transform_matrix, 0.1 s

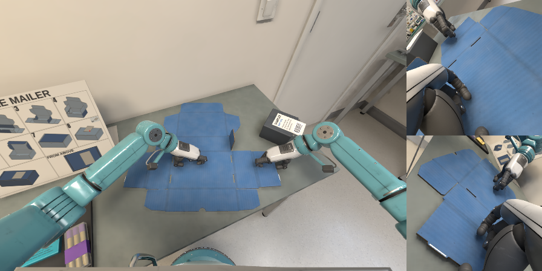R 438 -243 6, 1 9 -100, 5 99 9, 31, tips 16 15 108, 16 78 108, 6 44 74. L 451 49 -1, 1 0 -100, -10 99 0, 30, tips 16 -16 107, 16 -78 107, 6 -44 74. Base. Head 0 52. Camera 138 0 582, 62 0 -79, 0 -100 0
right matrix: -0.999 0.047 0.008 0.438 0.048 0.995 0.092 -0.243 -0.003 0.093 -0.996 0.006; gripper: 0.031; thumb: 0.016 0.015 0.108; index: 0.016 0.078 0.108; middle: 0.006 0.044 0.074
left matrix: -0.995 -0.101 0.014 0.451 -0.101 0.995 -0.001 0.049 -0.014 -0.002 -1.000 -0.001; gripper: 0.030; thumb: 0.016 -0.016 0.107; index: 0.016 -0.078 0.107; middle: 0.006 -0.044 0.074
base: 0.000 0.000 0.000
head: 0.000 0.908

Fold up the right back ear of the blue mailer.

right matrix: -0.999 0.046 0.006 0.439 0.046 0.994 0.097 -0.240 -0.001 0.097 -0.995 0.015; gripper: 0.029; thumb: 0.015 0.017 0.107; index: 0.016 0.078 0.107
left matrix: -0.995 -0.097 0.002 0.450 -0.097 0.995 -0.001 0.050 -0.002 -0.001 -1.000 -0.017; gripper: 0.034; thumb: 0.012 -0.015 0.108; index: 0.015 -0.083 0.110
